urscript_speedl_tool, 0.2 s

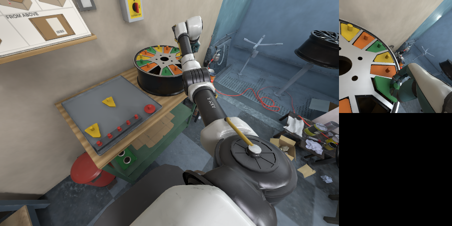R 147 372 760, 0 100 0, 32 0 95, 8, tips 15 34 124, 24 56 126, 6 59 125, -9 40 63, -21 38 55. Base. Head -40 49. Camera 1371, 4 80 60, 100 -5 0

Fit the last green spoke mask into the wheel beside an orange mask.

speedl(in_tool([0.001, -0.011, 0.016, 0.00, 0.00, 0.00]), a=5)
rq_move(255)
set_thumb([0.000, 0.000, 0.000])
set_index([0.000, 0.000, 0.000])
set_middle([0.000, 0.000, 0.000])
set_ring([0.000, 0.000, 0.000])
set_little([0.000, 0.000, 0.000])
set_base([0.000, 0.000, 0.00])
set_head([0.00, 0.00])
